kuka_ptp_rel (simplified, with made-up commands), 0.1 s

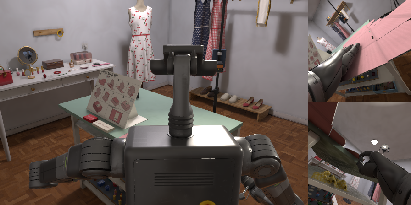R joints 22 33 -27 49 3 68 38, 542 -288 726, 77 59 -23, 18 14 97, 0, tips 33 78 95, 29 110 121, 5 40 64, -10 38 59, -22 37 54. L joints 47 49 -80 123 -5 -45 66, 428 71 750, 33 -20 -92, -77 50 -39, 29, tips 56 -104 74, 27 -144 97, 4 -153 102, -18 -145 97, -40 -123 85. Torso joints 227. Base. Camera -577 80 1516, 93 -2 -37, -2 -100 0

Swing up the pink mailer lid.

R: PTP_REL {A1 2.53, A2 -2.41, A3 -0.63, A4 -3.72, A5 -0.62, A6 1.39, A7 -0.66}
L: GRIP(14.7)
